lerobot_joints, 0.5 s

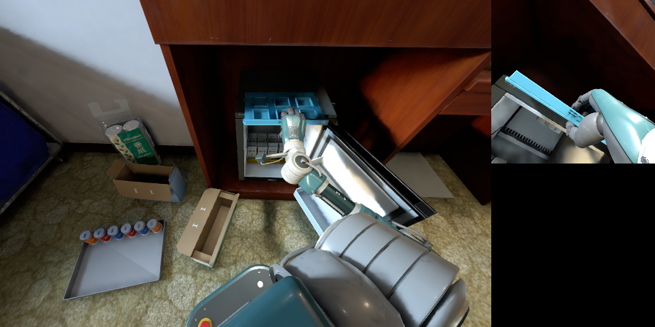R joints -23 42 12 127 -41 -52 78, 476 -435 611, 69 -48 -55, 45 -32 84, 17, tips 17 39 120, 20 67 124, 4 74 124, -12 78 122, -28 80 109. Torso joints 317. Base. Head -32 52. Camera 114 -43 1032, 52 -32 -79, -53 -85 0
{"j1.pos": -23.1, "j2.pos": 42.4, "j3.pos": 11.7, "j4.pos": 127.0, "j5.pos": -41.3, "j6.pos": -52.1, "j7.pos": 78.3, "grip.pos": 17, "thumb_x.pos": 16.9, "thumb_y.pos": 39.1, "thumb_z.pos": 119.7, "index_x.pos": 20.3, "index_y.pos": 67.0, "index_z.pos": 124.0, "middle_x.pos": 4.1, "middle_y.pos": 74.3, "middle_z.pos": 124.2, "ring_x.pos": -12.3, "ring_y.pos": 77.7, "ring_z.pos": 121.6, "little_x.pos": -27.8, "little_y.pos": 79.6, "little_z.pos": 109.2, "t1.pos": 317.4, "forward.pos": 0.0, "left.pos": 0.0, "turn_left.pos": 0.0, "pan.pos": -32.0, "tilt.pos": 51.9}

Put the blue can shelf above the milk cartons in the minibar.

{"j1.pos": -18.6, "j2.pos": 33.4, "j3.pos": 10.8, "j4.pos": 111.5, "j5.pos": -88.4, "j6.pos": -42.3, "j7.pos": 112.9, "grip.pos": 43, "thumb_x.pos": 15.0, "thumb_y.pos": 19.4, "thumb_z.pos": 123.7, "index_x.pos": 20.6, "index_y.pos": 74.9, "index_z.pos": 125.7, "middle_x.pos": 4.1, "middle_y.pos": 74.6, "middle_z.pos": 125.4, "ring_x.pos": -12.2, "ring_y.pos": 75.6, "ring_z.pos": 121.6, "little_x.pos": -27.8, "little_y.pos": 76.5, "little_z.pos": 109.2, "t1.pos": 317.3, "forward.pos": 0.1, "left.pos": -0.1, "turn_left.pos": 0.0, "pan.pos": -31.9, "tilt.pos": 51.9}
